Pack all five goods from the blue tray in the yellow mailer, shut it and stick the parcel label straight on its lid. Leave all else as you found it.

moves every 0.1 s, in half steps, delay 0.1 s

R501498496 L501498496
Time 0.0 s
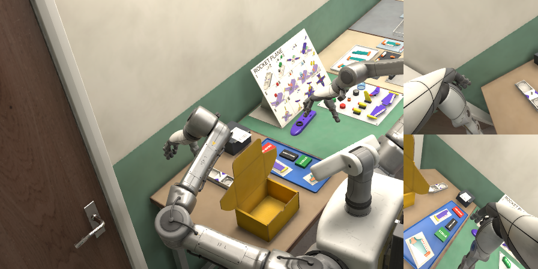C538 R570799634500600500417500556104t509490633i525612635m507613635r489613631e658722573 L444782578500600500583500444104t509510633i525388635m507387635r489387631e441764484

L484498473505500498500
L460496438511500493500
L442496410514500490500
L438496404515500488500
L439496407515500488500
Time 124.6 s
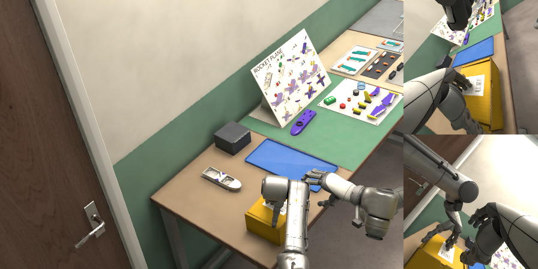C538 R545798535446571545446430546075t511506634i525597635m506597636r489597631e606843555 L515827546489599494491493401091t510503634i525396636m506395635r489394631e522789438

Rr500505500 L510480495
L524482481
L536494468
L528512474
L511522491
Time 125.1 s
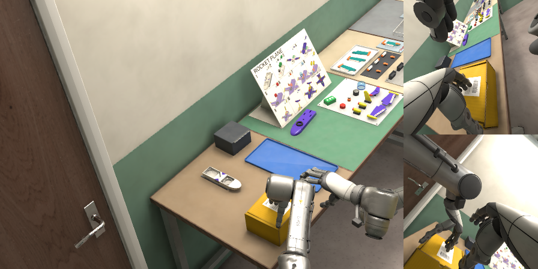C538 R545798535446571546446429546089t510499634i524604635m506604635r489604631e606843555 L520825541488599493492492401091t510503634i525395635m506395635r489394631e522789433

L502518501
hold
Li500500501
L501498498
L495468490
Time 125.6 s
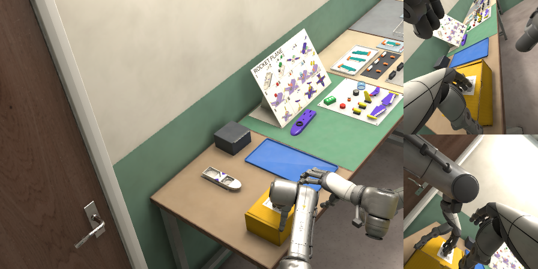C538 R545798535446571546446429546089t510499634i524604635m506604635r489604631e606843555 L520828541489599493491492401091t510503634i525396635m506395635r489394631e522790433

L489436477
L480428453
L470440433
L464448422
L464450422e500464432
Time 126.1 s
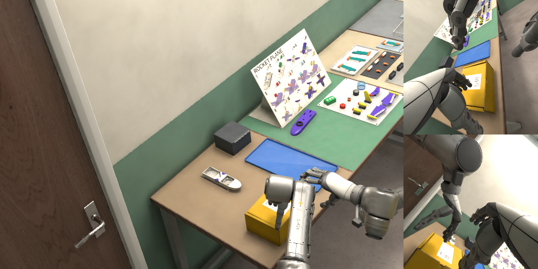C538 R545798535446571545446429546089t510499634i524604635m506604635r489604631e606843555 L515814529488599493491492401091t510503634i525396636m506395635r489394631e521781421

L465450424
L467450429
L480470455
hold
hold
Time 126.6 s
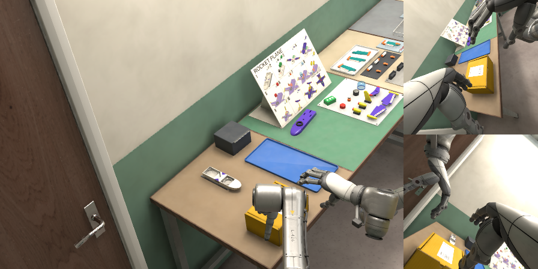C538 R545798535446571546446429546089t510499634i524604635m506604635r489604631e606843555 L507803513489599493491492401091t510503634i525396636m506395635r489394631e522775409

L503498503
hold
hold
R504496499 L504498501
R504496499
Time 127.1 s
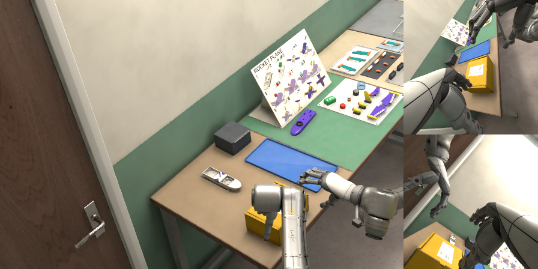C538 R544798535446571546446429546089t510499634i524604635m506604635r489604631e606843555 L507803513489599492491491401091t510503634i525396636m506395635r489394631e522775409

hold
R504498499 L504498501
hold
hold
hold
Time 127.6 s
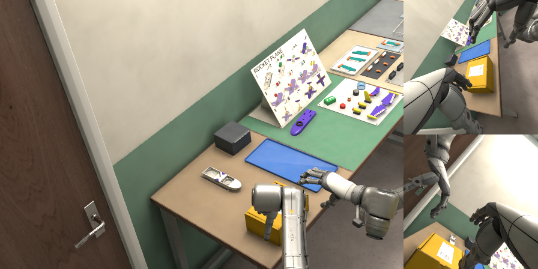C538 R545797535446571546446429546089t510499634i524604635m506604635r489604631e606843555 L507803513489599492492491401091t510503634i525396636m506395635r489394631e522775409

hold
hold
hold
hold
hold
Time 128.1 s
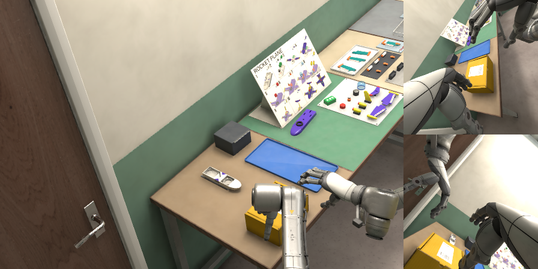C538 R545797535446571546446429546089t510499634i524604635m506604635r489604631e606843555 L507803513489599492491491401091t510503634i525396636m506395635r489394631e522775409

done
